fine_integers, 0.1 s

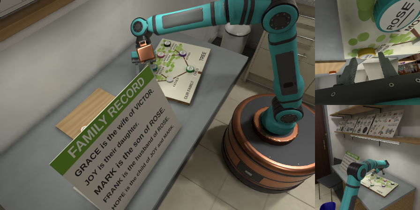R 833 -21 46, -2 72 -69, -100 -2 0, 49. Base. Camera 782 695 763, 0 -61 -79, -100 3 -2
83298,-2052,4570,-17694,17259,7537,4854,0,0,0

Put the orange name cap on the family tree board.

83889,-220,7667,-17385,17489,7425,4854,-4,1,0
